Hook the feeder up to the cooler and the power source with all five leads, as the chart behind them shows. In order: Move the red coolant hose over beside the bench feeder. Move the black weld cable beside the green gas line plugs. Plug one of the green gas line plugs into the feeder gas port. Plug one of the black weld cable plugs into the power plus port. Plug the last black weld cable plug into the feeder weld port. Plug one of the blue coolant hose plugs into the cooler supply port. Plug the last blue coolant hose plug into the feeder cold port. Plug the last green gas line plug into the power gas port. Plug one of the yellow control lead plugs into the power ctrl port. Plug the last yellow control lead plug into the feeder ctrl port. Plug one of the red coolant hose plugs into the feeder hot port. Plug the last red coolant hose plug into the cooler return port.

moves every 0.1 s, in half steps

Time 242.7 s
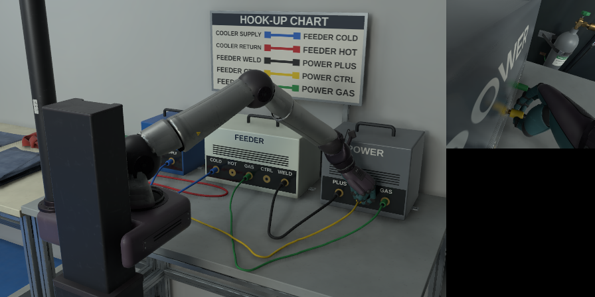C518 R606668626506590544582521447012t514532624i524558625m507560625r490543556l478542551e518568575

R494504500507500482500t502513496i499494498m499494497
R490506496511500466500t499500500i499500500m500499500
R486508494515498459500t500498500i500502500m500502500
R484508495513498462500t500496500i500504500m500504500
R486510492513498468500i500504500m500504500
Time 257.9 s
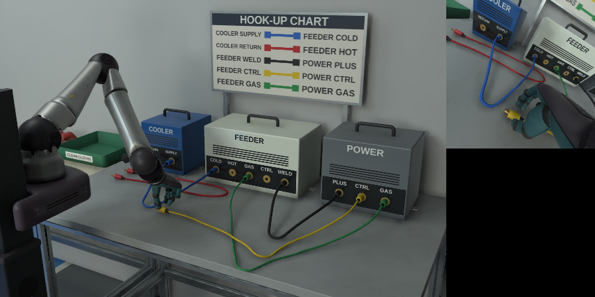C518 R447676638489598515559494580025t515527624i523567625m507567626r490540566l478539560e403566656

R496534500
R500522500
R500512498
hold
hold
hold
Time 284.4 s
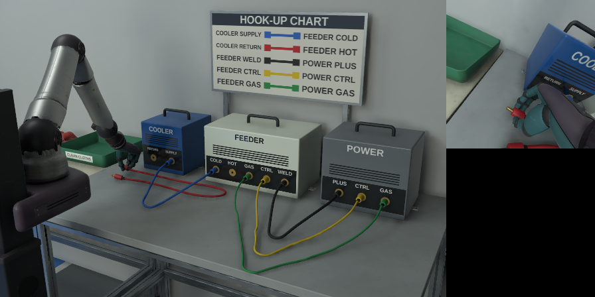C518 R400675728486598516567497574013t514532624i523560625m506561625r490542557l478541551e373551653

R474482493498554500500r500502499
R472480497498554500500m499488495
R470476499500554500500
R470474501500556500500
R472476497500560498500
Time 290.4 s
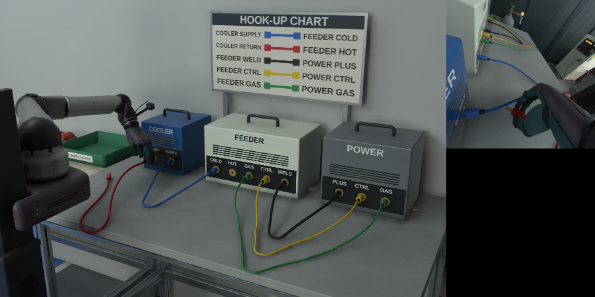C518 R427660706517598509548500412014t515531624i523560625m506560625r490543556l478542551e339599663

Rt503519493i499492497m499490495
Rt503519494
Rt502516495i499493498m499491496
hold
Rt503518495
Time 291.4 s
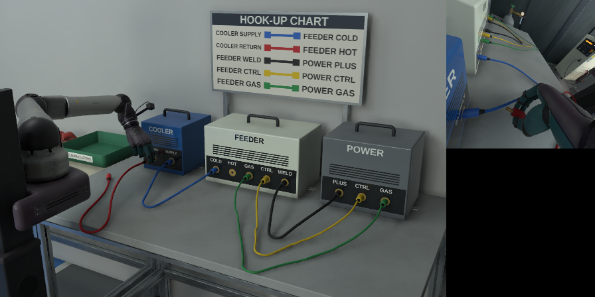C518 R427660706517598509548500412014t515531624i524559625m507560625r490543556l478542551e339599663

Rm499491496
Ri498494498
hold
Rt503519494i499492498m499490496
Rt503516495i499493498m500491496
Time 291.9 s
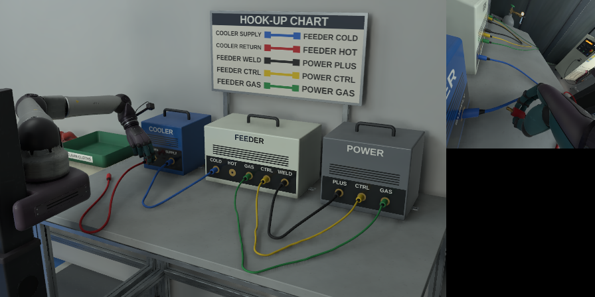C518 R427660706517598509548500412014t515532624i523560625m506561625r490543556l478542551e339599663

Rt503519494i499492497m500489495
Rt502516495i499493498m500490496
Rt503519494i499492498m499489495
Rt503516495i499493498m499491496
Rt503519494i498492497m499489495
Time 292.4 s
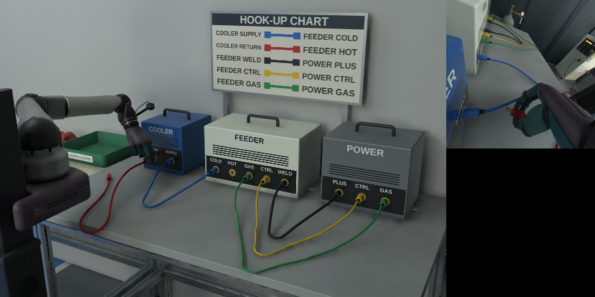C518 R427660706517598509548500412014t515532624i524559625m507561626r490543556l478542551e339599663

Rt503516495i498493498m499490496
Rt503519494m499489495
Rt503517495m499490496
Rt503519494i499492497m499489495
Rt503516495i499493497m499490495
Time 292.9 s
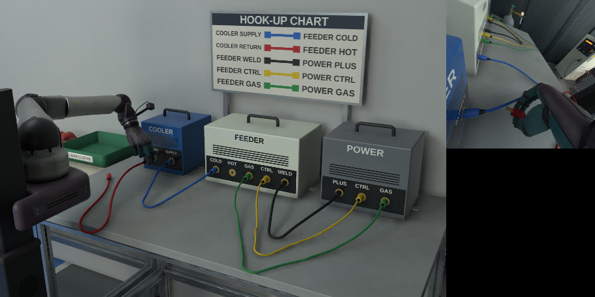C518 R427660706517598509548500412014t515532624i523560625m506561626r490543556l478542551e339599663

Rt503519494i499492497m499489495
Rt503517495i499493498m500491496
Rt503519494m500490495
Rt503516495m500491495
Rt503519493i498492497m499489494
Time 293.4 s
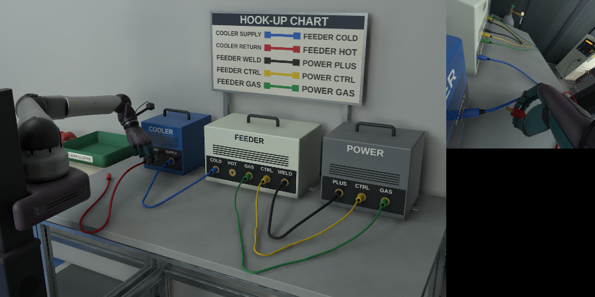C518 R427660706517598509548500412014t515532624i524560625m506561625r490543556l478542551e339599663

Rt503516495i499493498m499490496
Rt503519493i499492497m499489495
Rt503516495i499493498m500491496
Rt503519494i498492497m500489495
Rt503521492i498491496m500488494
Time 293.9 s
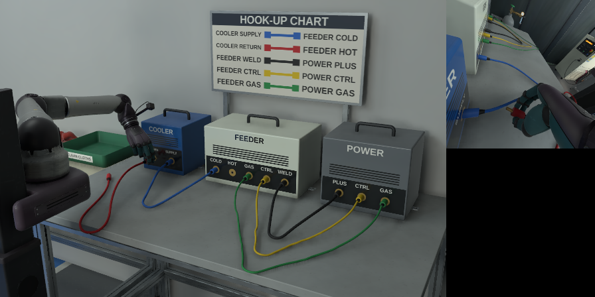C518 R427660706517598509548500412014t515532624i524560625m506561625r490543556l478542551e339599663

Rt503519494i499492497m500489495
Rt503518494i499493498m499490495
Rt503516495i499494498m499491496
Rt503518494i498493498m499490495
Rt502516495
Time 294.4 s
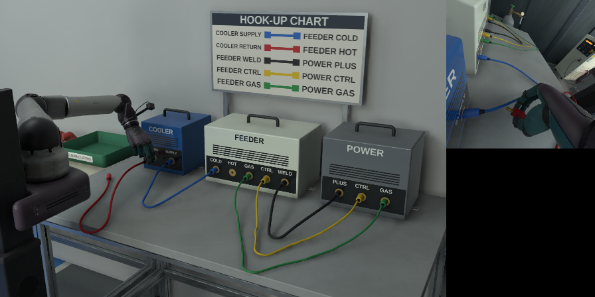C518 R427660706517598509548500412014t515532624i524560625m506561625r490543556l478542551e339599663

Rt502518494
Rt503516495i499493498m500491496
Rt503518494m500490495
Rt503516495m499490496
hold
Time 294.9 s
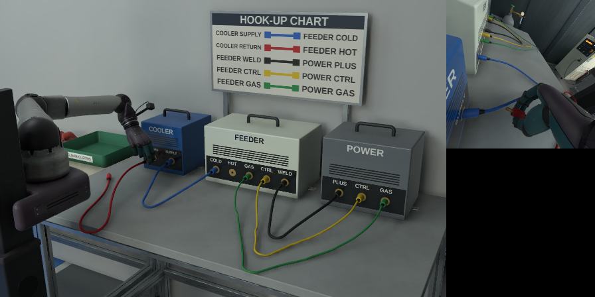C518 R427660706517598509548500412014t515532624i523560625m507561625r490543556l478542551e339599663

Rt503519494i499492497m499489495
Rt502516495i499493498m500490496
R508498494500498500500t503517494m500490495
R527498483500496500500t503518494
R555498466500494500500t503517494
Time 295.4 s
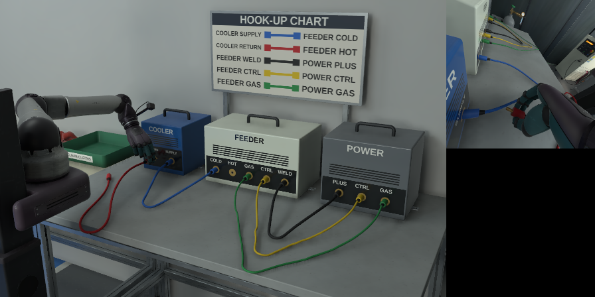C518 R428660705517598509548500413014t515532624i524560625m507561625r490543556l478542551e339599663

R584498449500492500500t502518494i499493497e524500509
R606496438500488500500t502517494e534500513
R618496432500486500500e543498515
R624496428500486500500t503520494i499492498m499489495e553492516
R626496426500484500500t503522492i498491497m499488494e561492518
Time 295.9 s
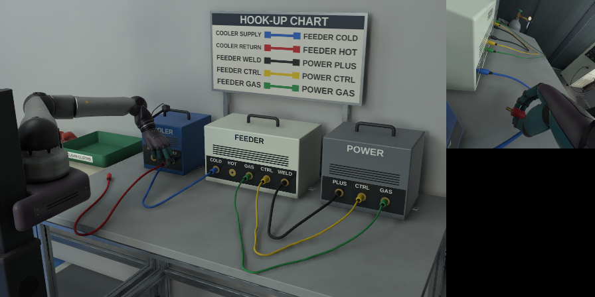C518 R447660695516598510555500416014t515532624i524560625m507560625r490543556l478542551e346598665

R626498424502484502500t503523492i498490497m499487494e569488518
R626498422502480504500t503523491i498490496e573480516
R625502420504476506500e582468513
R625504418506470510500e600454511
R625510418510464514500e614440504
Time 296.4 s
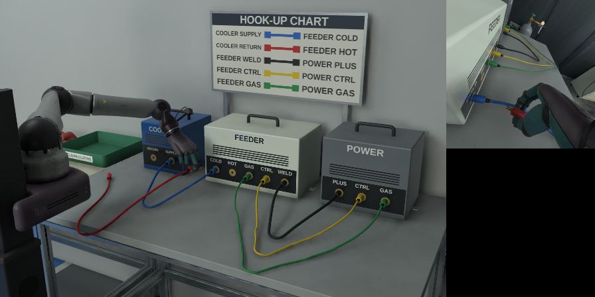C518 R471661680511598514566504425013t516532624i523560625m507560625r490543556l478542551e361593668

R623518420511458520500
R616528434511454522500
R595538469511458520500
R570540502509464516500t500523492m499488494
R545530525
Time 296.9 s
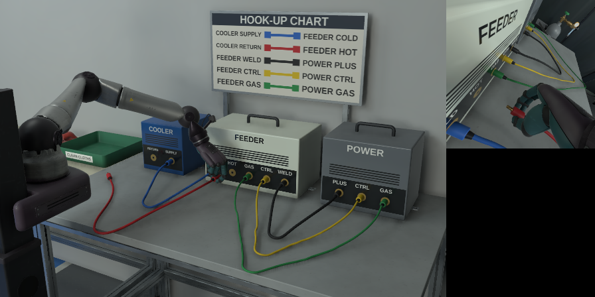C518 R491666671492597521582518446013t517532624i523560625m507560625r490543556l478542551e387582666

R527516525502488506500
R515506518t500522492
Rt499521492i499490497m499489495
Rt500523491i499489496m499489494
Rt499519493i499491497m499491495
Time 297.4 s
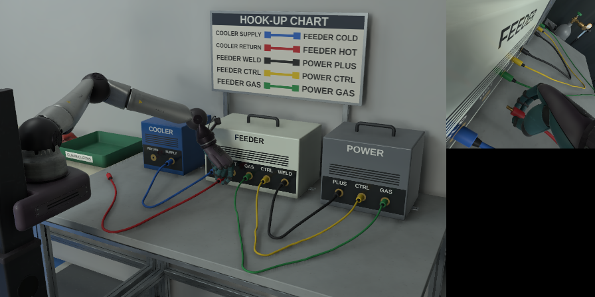C518 R495669674489597521585521451013t517532624i524560625m507560625r490543556l478542551e392583665

Rt498516495i499493498m499492496
hold
hold
R509498516
R517498531
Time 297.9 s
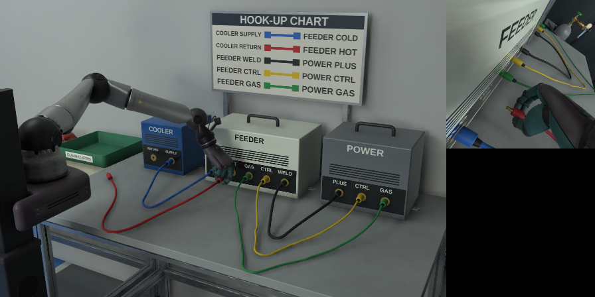C518 R495669675489597522585521451014t515531624i524560625m506560625r490543556l478542551e393583665

R525498545
R530498547t500519494i498492498m500491496e528536499
R525496541500498500500t500522492i498491497m499490495
R521498533t501524491i498490497m499488495
R515498524i498490496
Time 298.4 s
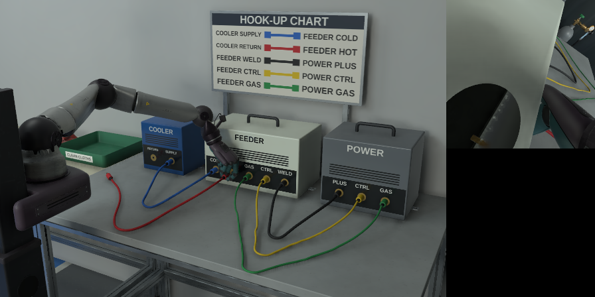C518 R500669683489597521585521451013t515532624i524560625m506560625r490543556l478542551e397588665

R513498518
R511498516
R510496514t499516495i500493498m500492496
R508498514
R506496512t499517494
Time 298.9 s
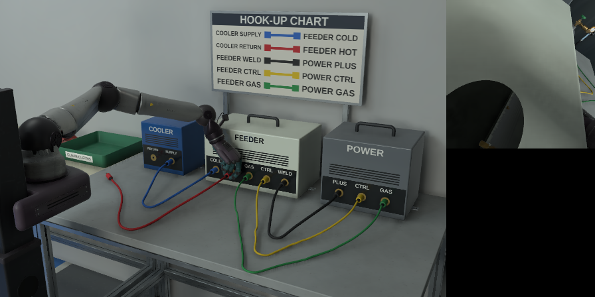C518 R502669686488597521585521451014t515532624i524560625m506560625r490543556l478542551e400590665

R504498510t500520493i499491497m500490495
Rt501522492i498490497m499488495
Rt502523491i498490496m499488494
R500496506
hold
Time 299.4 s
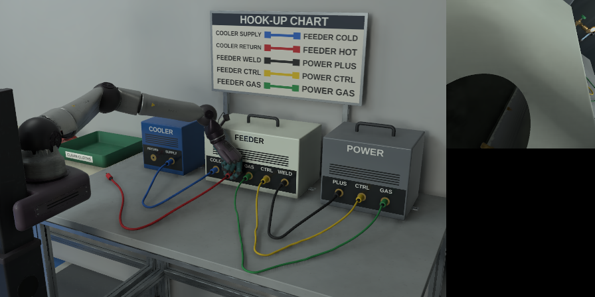C518 R503669687488597521585521451013t513532624i524560625m506560625r490543556l478542551e401591664

hold
R496498500515502483500t502512496i499495498m500494497
R492500494529504467500t500499500i500499500m500499500
R488500490538506453500t500498500i500502500m500502500
R486500486540508447500t501497500i500503500m500504500e420474515
R487500484534508453500t501499500m500503500e442474508
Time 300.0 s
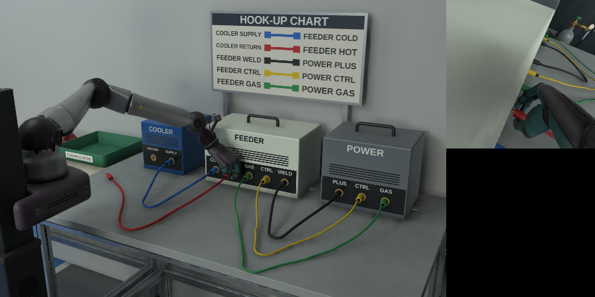C518 R502669688508592537587512452019t513529624i524562625m506562625r490543556l478542551e391587667

R489502484527508463500m500502500r500499501l500500501e468472501
R492500486521506471500t501500500i500501500m500501500r500498504l500499503e492464494
R495510478517508477500i500501500r500499503l501497504e537430475
R495506484515506479500t501500500i500501500m501501500r500499506l501498505e582392447
R496500492514504486500t501500500e584398445
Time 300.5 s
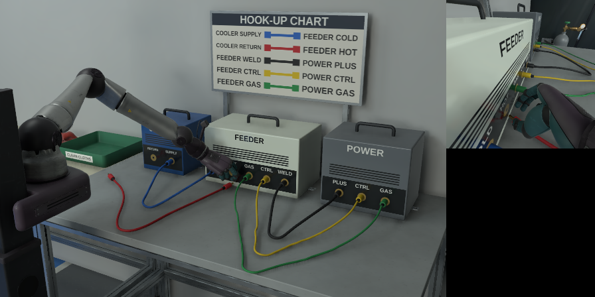C518 R502670685528582550586502449021t514528624i524564625m506565625r490541560l479539555e392576664

R496492502508500490500l500500502
Ri500501500r500500502l500500502
R496496502r500500502
Rl500500502
Rr500499501
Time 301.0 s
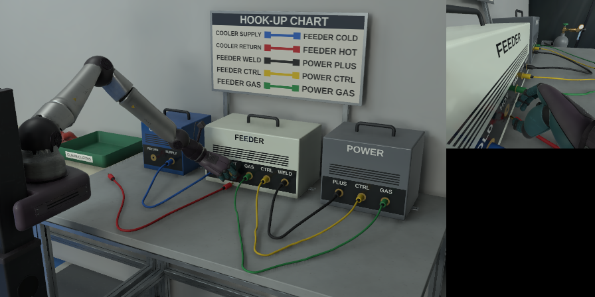C518 R501669686532579552586500449022t515529624i524565625m507565625r490541565l478539559e398568659

Rr500499501
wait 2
R498498492t500498500i500501500m500502500
R493496484
R489494474
R483492467
R479490459
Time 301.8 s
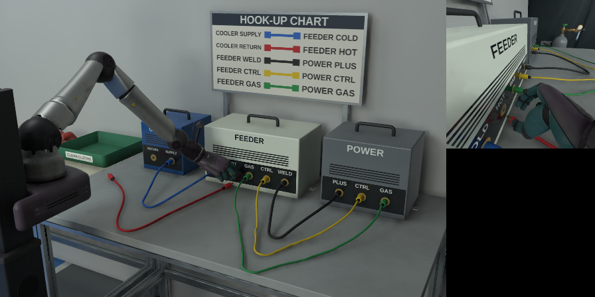C518 R500668683532579552586499449025t514527624i524566625m507567625r490540566l478539559e401564656

R473490455
R475490457
R477490463
R483492475
hold
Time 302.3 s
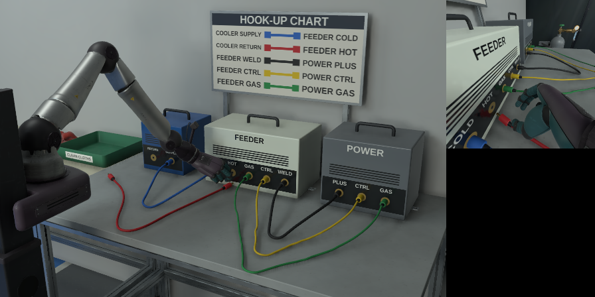C518 R495667676532579552586499449025t514527624i524566625m507567625r490540566l478539559e405556650

R496498492
hold
hold
hold
R504504502496504500500t501499500i500502500m500501500
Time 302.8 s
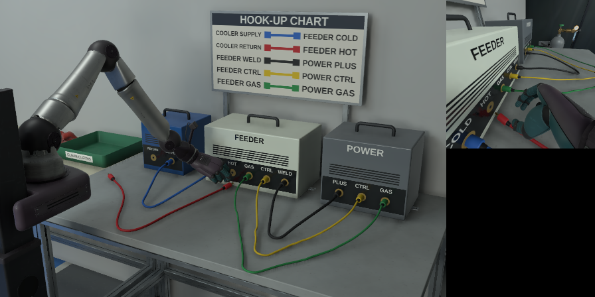C518 R495667675532579552586500449025t514527624i524566625m507567625r490540566l478539559e405555649

R506514504490508502500
R508522506486510502500e389610596
R511516522488508500500e346670613
R513510532488506500500e329730606
R508496548488506498500e338748573
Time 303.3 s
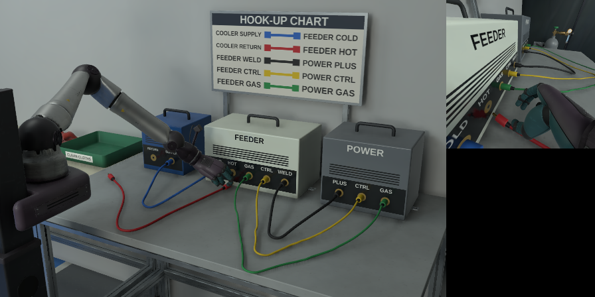C518 R497671677533584544583497444028t515526624i524568625m507568625r490540566l478539559e386576665

R504498548486506498500
R503504542482510499500
R509520534480512501500
R513534528480510503500
R513540518486508502500
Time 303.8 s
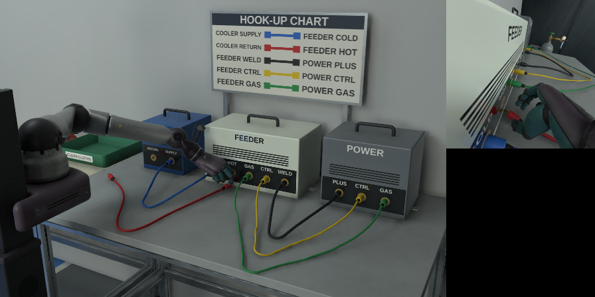C518 R499674685534588531579490440028t515526624i524568625m507568625r490540566l478539559e372610669

R508536510490504502500
R504528502
R502518500
hold
hold
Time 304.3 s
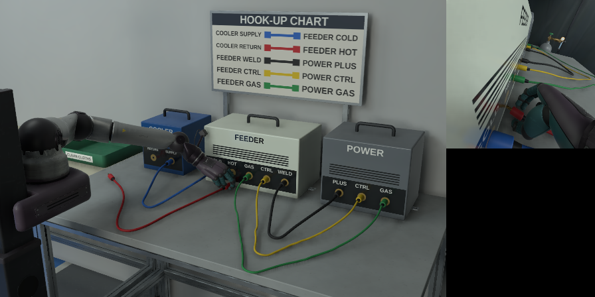C518 R499679686534590528579489439028t515526624i524568625m507568625r490540566l478539559e374616668

hold
hold
R500500498
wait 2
Rt500504500i500496500m500495500
hold
Ri500496500m500495500
Rt500503500i500496500m500495500
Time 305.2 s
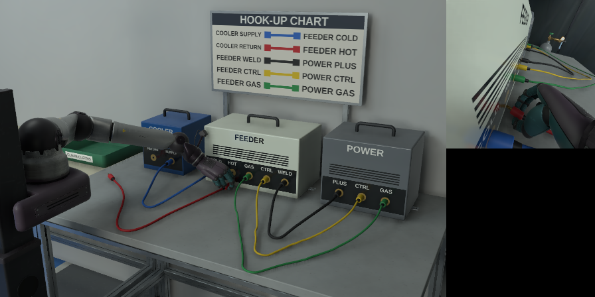C518 R499679686534590528579489439020t515529624i524564625m507563625r490540566l478539559e374616668

Rt500503500i500496500m500495500
Rt500501500i500498500m500495500
Rm500499500
Rt501511497i499496499m499496498r500500499l501500499
Rt502521493i498491497m499492495r500500497l501500497
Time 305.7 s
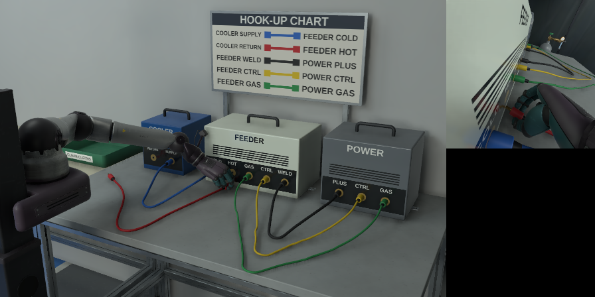C518 R499679686534590528579489439016t516530624i524562625m507560626r490540565l479539559e374616668

Rt502524491i498489496m499489494
Rr500500497l501500497
Ri499488496m499488495r500500497
Rr500500497l501501498
Rr500500497l500500498
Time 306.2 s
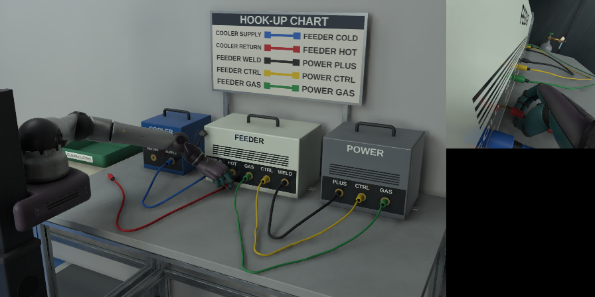C518 R499679686534590528579489439013t516532624i524561625m506559625r490540561l479539555e374616668

hold
Rr500501497l500501498
hold
hold
R500490494500498504500r499501499l500501499
R500480490502496510500e508464504
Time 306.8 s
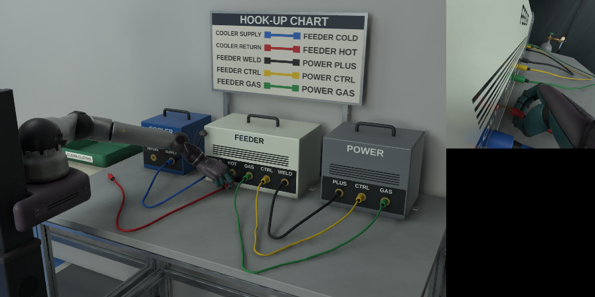C518 R499679686533590528579490440013t516532624i524561625m506559625r490541557l479541552e374616668

R499466484503492516500e520432507
R499456482503488520500r500502499l500501499
R501454480501486524500
R501454482501486524500
R503462484501486522500
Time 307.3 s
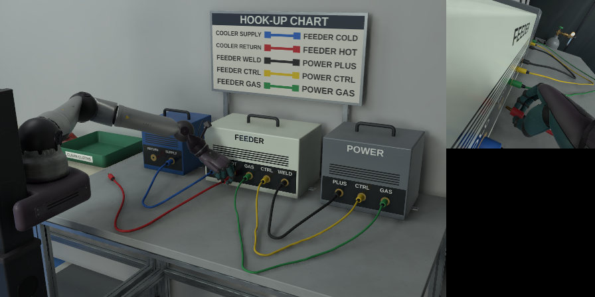C518 R499671683518593531584502446013t516532624i524561625m506559625r490543556l478542551e379600669

R504470488501490518500
R504480492
R500488496500496506500
hold
R500496496
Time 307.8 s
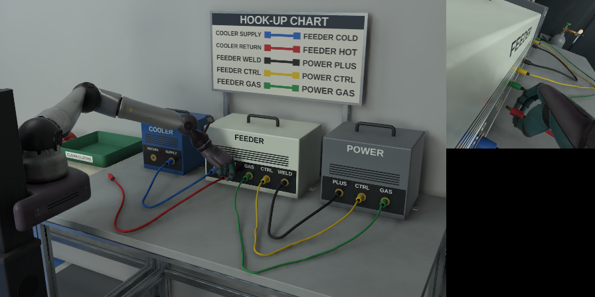C518 R499668682511594532586507449013t516532624i524561625m506559625r490543556l478542550e384591668

hold
hold
hold
R502498498502492498500
R502498498506484496500
R504498498508478494500t501522492m500488494
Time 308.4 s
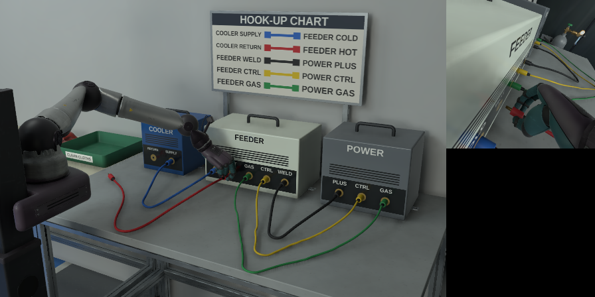C518 R499668682511594533588507452013t516532624i524561625m506559625r490543556l478542550e384589668

R504498498510476494500e532442485
R504500498508482496500
hold
hold
hold
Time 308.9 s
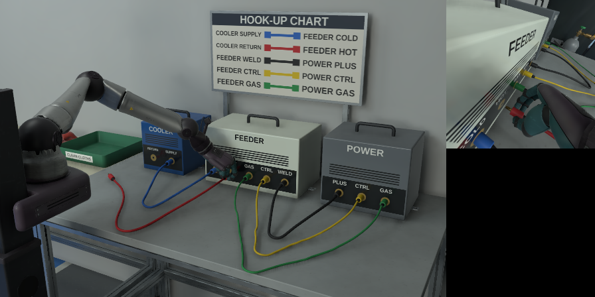C518 R499668682509592539592506462013t515532624i524561625m506559625r490543556l478542550e388581666

hold
hold
hold
R504498504500502500500
R506498510500506500500
R508498514
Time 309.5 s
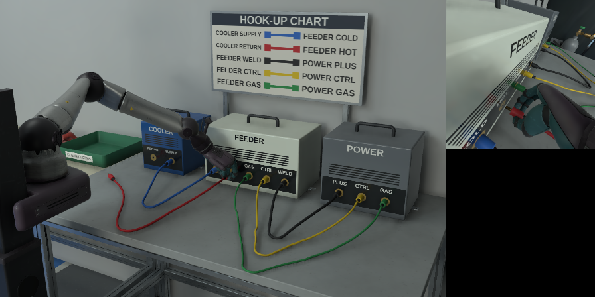C518 R500668683510592539592506461013t515532624i524561625m506559625r490543556l478542550e388582666

R508498514
R506498510
R506496508
R504498504
hold
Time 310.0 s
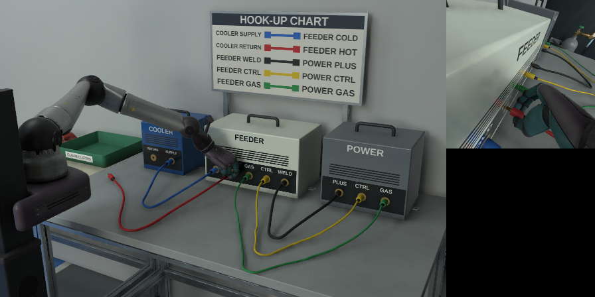C518 R501668685511592538591506460013t515532624i524560625m506559625r490543556l478542550e388585667

hold
hold
hold
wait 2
R502498502
R504498506
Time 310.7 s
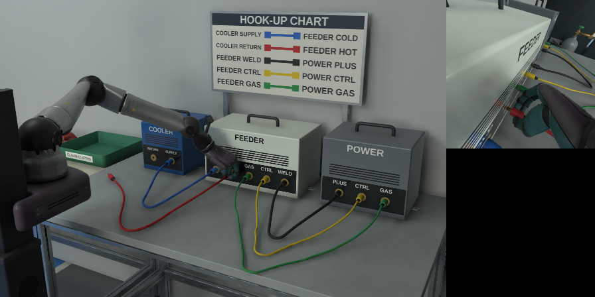C518 R501668686511592538591506460013t515532624i524560625m506559625r490543556l478542550e388586667

R506498508
R506498510
R506498510
Rt504523492
hold
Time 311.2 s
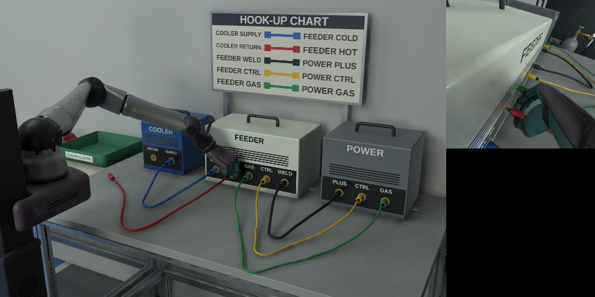C518 R502668686511592538591506459013t513532624i524559625m506559625r490543556l478542550e389587667

hold
Rt506523491
hold
hold
hold
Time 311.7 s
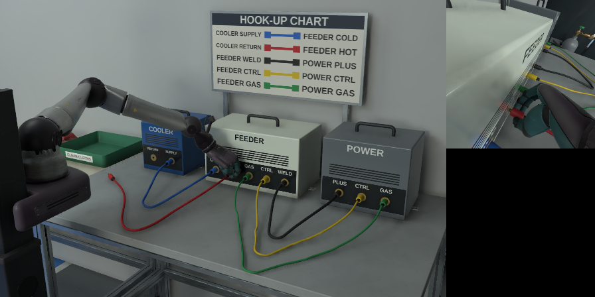C518 R503668687511592538591506460013t514532624i524559625m506559625r490543556l478542550e389587667

R502498506
R504496508
R504496510
hold
R502498508
